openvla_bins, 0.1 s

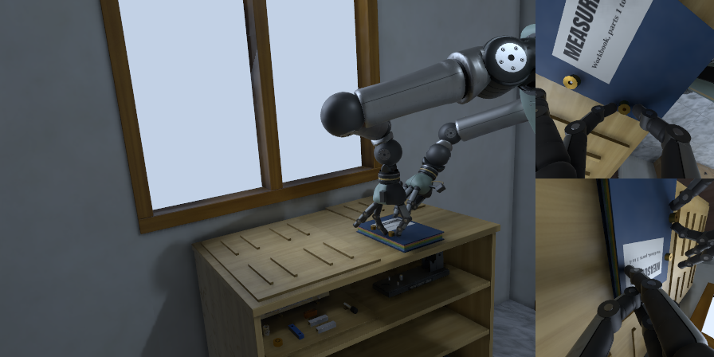R 451 119 1362, -52 85 -10, -74 -51 -45, 0, tips 0 26 135, 23 8 155, 0 34 156, -23 10 156. L 364 153 1217, 10 97 21, 77 6 -64, 21, tips 0 20 145, 23 -103 129, 0 -19 147, -23 -103 129. Base. Camera 495, -10 -97 -22

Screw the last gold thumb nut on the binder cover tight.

128 128 128 128 128 128 0 128 128 128 128 128 128 128 128 128 128 128 128 128 128 128 128 128 128 36 128 126 128 128 128 128 128 132 126 128 128 128 128 128 128
